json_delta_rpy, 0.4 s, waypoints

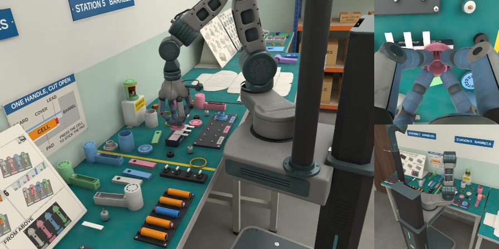R 416 31 100, 0 0 -100, 58 81 0, 21, tips 0 -19 156, 20 0 156, 0 21 157, -19 0 156. Base. Camera -200 849 592, 51 -73 -45, -84 -54 -8

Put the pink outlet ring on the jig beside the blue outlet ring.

{"arm": {"position": {"x": -46.7, "y": -92.9, "z": -21.7}, "rotation": {"roll": -0.3, "pitch": 0.1, "yaw": -3.9}, "grip": 0.04, "thumb": {"thumb_x": 0.0, "thumb_y": 15.0, "thumb_z": -6.9}, "index": {"index_x": -23.0, "index_y": 0.0, "index_z": -13.0}, "middle": {"middle_x": 2.0, "middle_y": -26.0, "middle_z": -15.0}, "ring": {"ring_x": 20.0, "ring_y": 0.0, "ring_z": -11.1}}, "base": {"forward": 0.2, "left": 0.0, "turn_left": 0.0}}
